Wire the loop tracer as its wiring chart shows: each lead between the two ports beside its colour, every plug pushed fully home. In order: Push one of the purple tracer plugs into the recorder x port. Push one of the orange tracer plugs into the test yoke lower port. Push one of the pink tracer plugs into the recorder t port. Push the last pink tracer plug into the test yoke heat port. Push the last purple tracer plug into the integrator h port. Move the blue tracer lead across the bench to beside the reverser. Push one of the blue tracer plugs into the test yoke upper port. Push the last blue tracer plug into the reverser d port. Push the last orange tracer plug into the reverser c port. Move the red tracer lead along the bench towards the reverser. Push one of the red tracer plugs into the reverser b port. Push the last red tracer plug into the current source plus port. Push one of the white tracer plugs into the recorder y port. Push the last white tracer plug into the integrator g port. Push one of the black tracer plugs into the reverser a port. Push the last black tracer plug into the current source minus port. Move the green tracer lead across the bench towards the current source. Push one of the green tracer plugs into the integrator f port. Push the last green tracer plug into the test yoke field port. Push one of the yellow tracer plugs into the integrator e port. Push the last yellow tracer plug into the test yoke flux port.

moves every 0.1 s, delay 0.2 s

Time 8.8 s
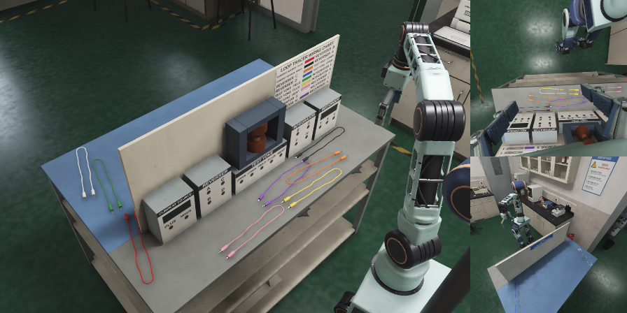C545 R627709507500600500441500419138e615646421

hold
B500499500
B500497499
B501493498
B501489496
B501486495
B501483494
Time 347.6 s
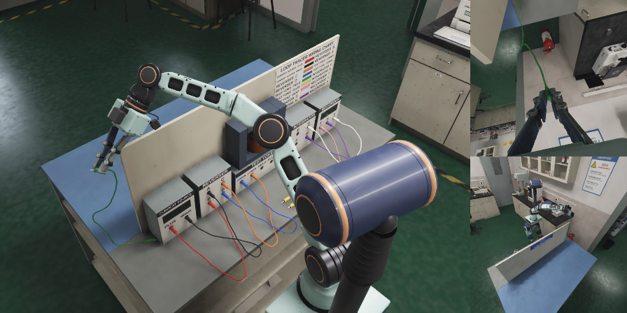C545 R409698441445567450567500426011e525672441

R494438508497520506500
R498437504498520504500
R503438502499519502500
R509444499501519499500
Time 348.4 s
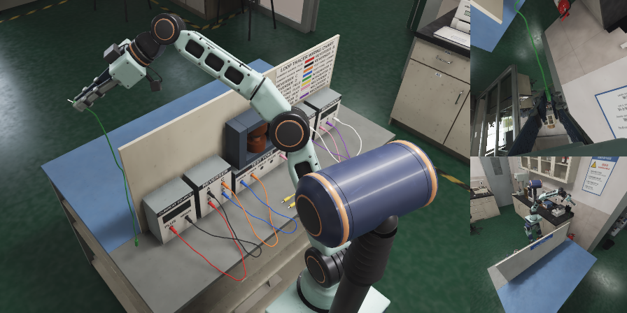C545 R410647444421560487516499401011e533653422

R538495484500514489500
R543498483500512488500
R545499483499510488500
R545500485499509488500
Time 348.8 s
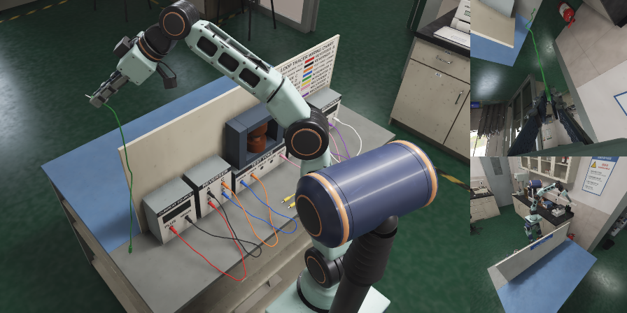C545 R425642438429570504494500400011e540645409

R543500487498508487500
R540500490498507488500
R535500494498506489500
R532500498497506490500
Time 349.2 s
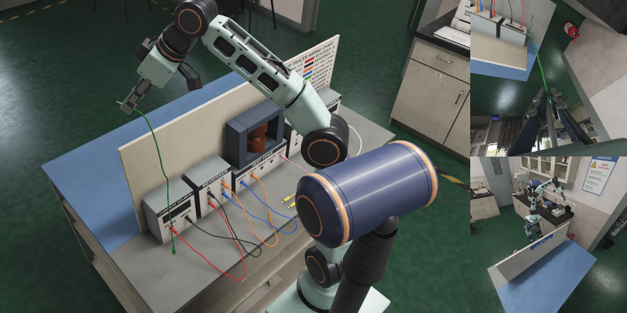C545 R444641431442581512480500402011e547640398

R527500500497505491500
R521501502498505493500
R517501502498505495500
R514501502499505496500
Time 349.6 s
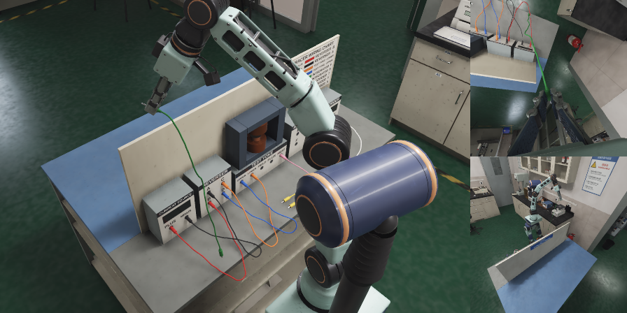C545 R457641430454588514471500404011e548640396

R512500503499505497500
R508500502500504498500
R505500502500503499500
R503500501500502500500
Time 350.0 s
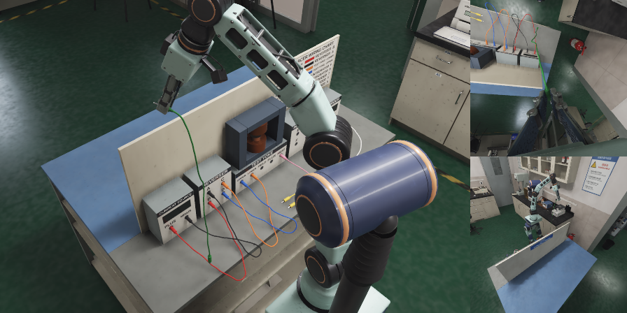C545 R462641431459590515464500407011e548640396

R501500501500502500500
hold
hold
hold
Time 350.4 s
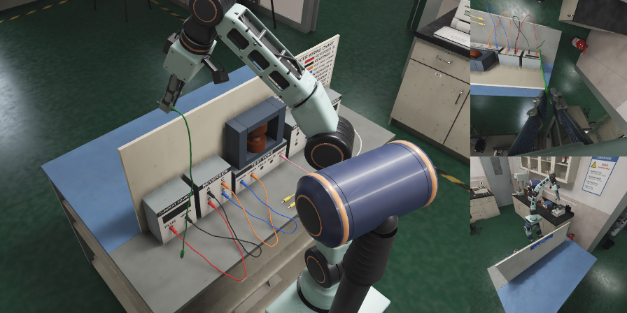C545 R464641432461590517460500408011e549639395

R501500500
hold
hold
hold
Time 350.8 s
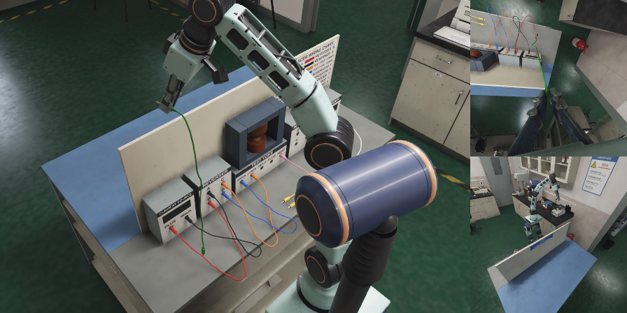C545 R464641432461590517460500408011e549639395

B500499500
B500496500
B500493500
B500491500
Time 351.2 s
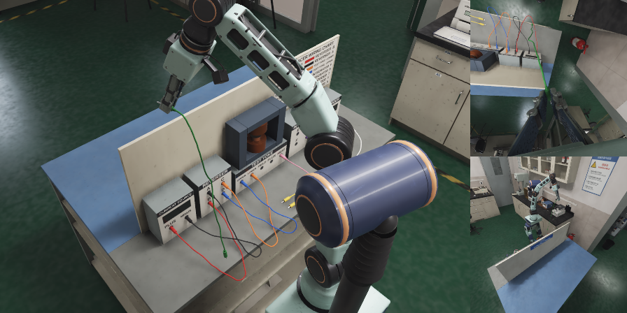C545 R464641432461590517460500408011e549639395

B500489500
B499486500
B499483501
B499480501
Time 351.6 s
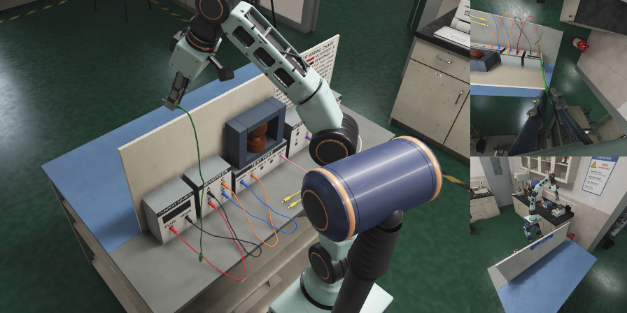C545 R467641435461590517460500408011e552639398

B500479500
B499477500
B499475501
B499473501
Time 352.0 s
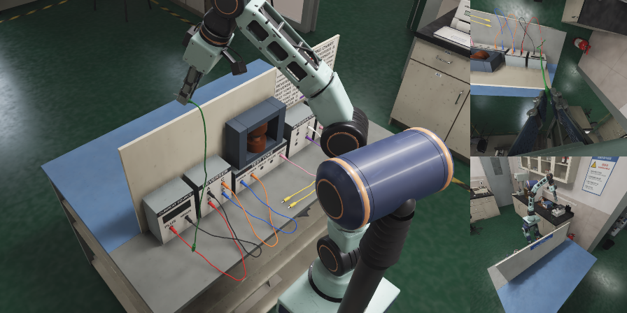C545 R473641440461590517461500408011e558639403

B499471500
B499470500
B499468501
B499466501
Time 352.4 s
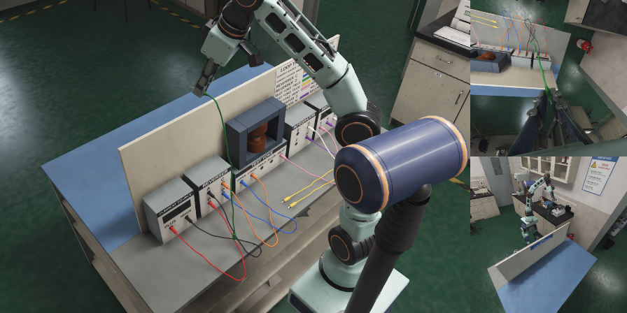C545 R483641448461590517461500408011e567639410

B499465501
B499464501
B499463501
B499462500
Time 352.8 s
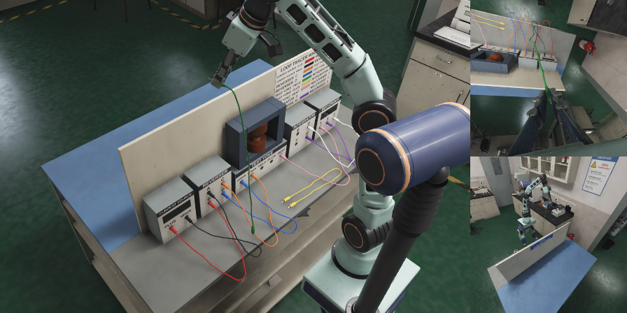C545 R494641458461590517461500408011e578639420

B499461500
B499460501
B498460501
B498459501
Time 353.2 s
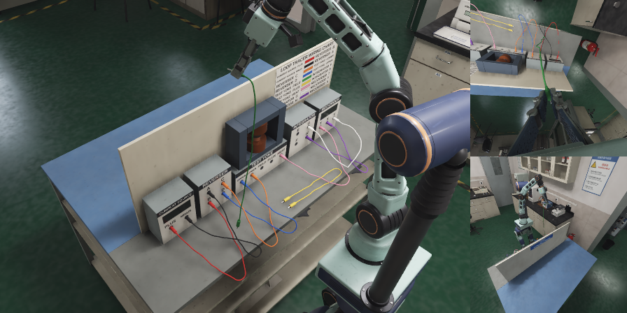C545 R506641469461590517461500408011e590639431

B499460501
B499461501
B499460500
B499459500
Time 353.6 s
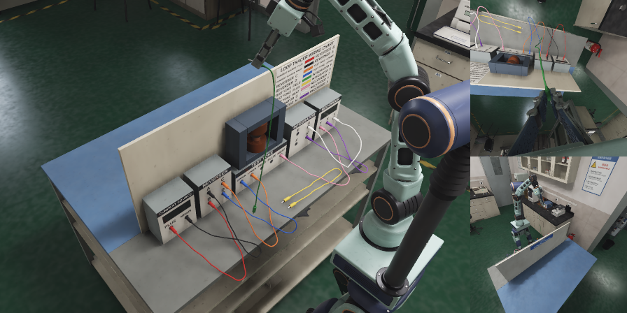C545 R520641480460590517461500408011e603639442

B499461501
B498462501
B498464501
B499464501
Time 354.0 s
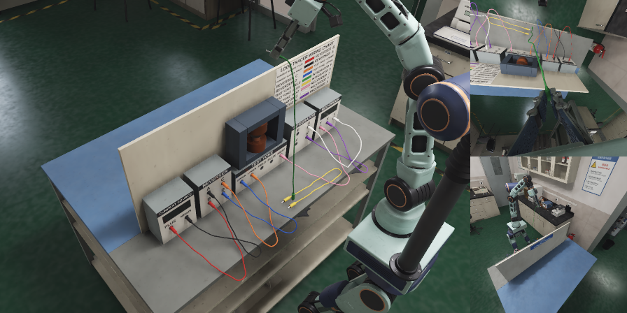C545 R532641492461590516462500408011e616639454

B499465501
B499467500
B499468500
B499470501
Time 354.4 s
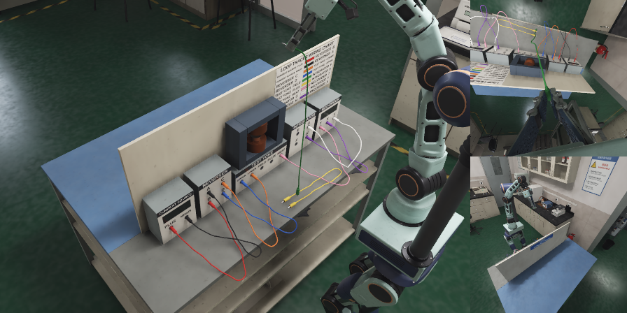C545 R544641502461590516462500408011e628639464

B499472501
B499473501
B499475500
B500477500
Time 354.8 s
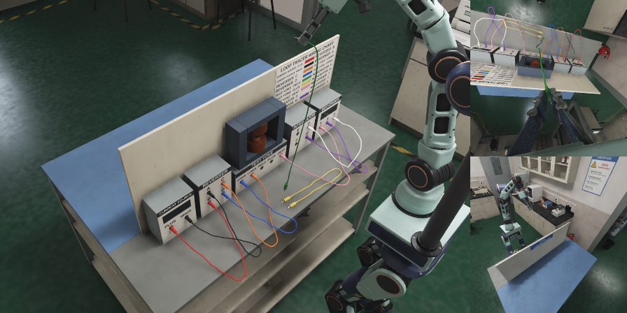C545 R553641510461590516462500408011e638639473

B500479500
B499482501
B499484501
B500486500
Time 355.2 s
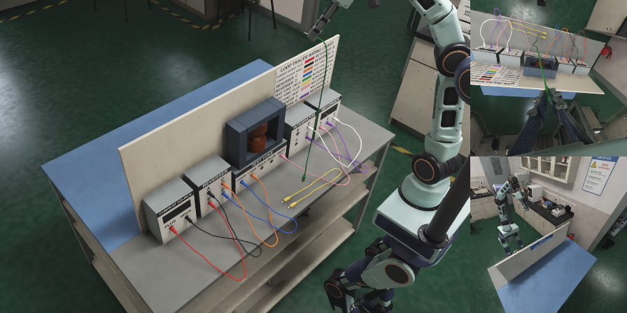C545 R560641517460590516462500408011e645639480

B500489500
B500492500
B499494500
B500496500
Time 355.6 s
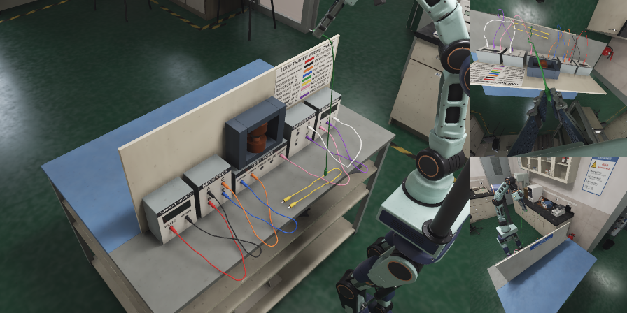C545 R564641520460590516462500407011e650639484

hold
hold
hold
hold
